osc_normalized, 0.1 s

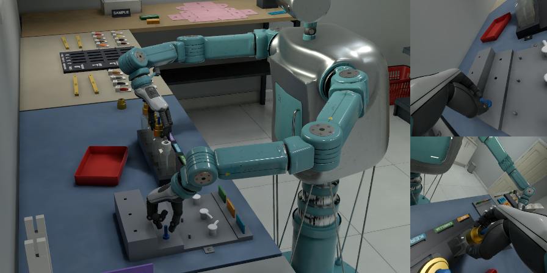R 553 -36 131, 0 0 -100, -36 93 0, 43, tips 15 18 124, 24 76 126, 6 76 126. L 630 363 60, 0 0 -100, -77 64 0, 7, tips 15 -31 124, 15 -63 125, 7 -43 74. Base. Camera 861 1461 839, -26 -86 -43, -96 29 0

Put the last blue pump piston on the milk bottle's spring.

[0.001, 0.003, 0.002, 0.005, 0.000, 0.073, 0.09, 0.000, 0.000, 0.000, 0.000, 0.000, 0.000, 0.000, 0.000, 0.000, 0.000, 0.000, 0.000, 0.000, 0.000, 0.000, 0.84, 0.000, 0.000, 0.000, 0.000, 0.000, 0.000, 0.000, 0.000, 0.000, 0.000, 0.000, 0.000]
